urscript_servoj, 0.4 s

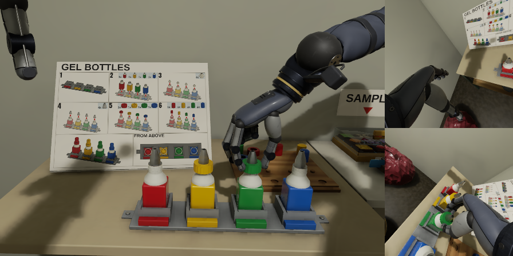R joints 113 56 -119 129 72 -44 38, 446 -132 123, -1 0 -100, 73 68 -1, 28, tips 15 25 124, 24 67 125, 6 69 125, -10 42 57, -22 41 51. L joints 100 53 -67 111 76 -97 53, 523 227 323, 0 0 -100, -100 0 0, 96, tips 15 12 123, 21 -106 124, 4 -106 125, -13 -107 122, -28 -104 102. Torso joints 587. Base. Camera 201 323 351, 62 -72 -31, -75 -66 2
servoj([1.9755, 0.9723, -2.0701, 2.2508, 1.2608, -0.7599, 0.6685]) # right
rq_move(180) # right
set_thumb([0.015, 0.025, 0.124]) # right
set_index([0.024, 0.067, 0.125]) # right
set_middle([0.006, 0.069, 0.125]) # right
set_ring([-0.010, 0.042, 0.057]) # right
set_little([-0.022, 0.041, 0.051]) # right
servoj([1.7483, 0.9261, -1.1615, 1.9300, 1.3216, -1.6896, 0.9320]) # left
rq_move(0) # left
set_thumb([0.015, 0.012, 0.123]) # left
set_index([0.021, -0.106, 0.124]) # left
set_middle([0.004, -0.106, 0.125]) # left
set_ring([-0.013, -0.107, 0.122]) # left
set_little([-0.028, -0.104, 0.102]) # left
set_torso([0.587])
set_base([0.000, 0.000, 0.0000])

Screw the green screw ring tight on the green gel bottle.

servoj([1.9116, 0.8003, -1.9783, 2.3501, 0.9633, -1.2765, 1.6443]) # right
rq_move(220) # right
set_thumb([0.016, 0.041, 0.120]) # right
set_index([0.023, 0.060, 0.123]) # right
set_middle([0.006, 0.060, 0.122]) # right
set_ring([-0.010, 0.043, 0.056]) # right
set_little([-0.021, 0.041, 0.052]) # right
servoj([1.7478, 0.9261, -1.1617, 1.9305, 1.3208, -1.6887, 0.9324]) # left
set_base([0.000, 0.000, -0.0004])
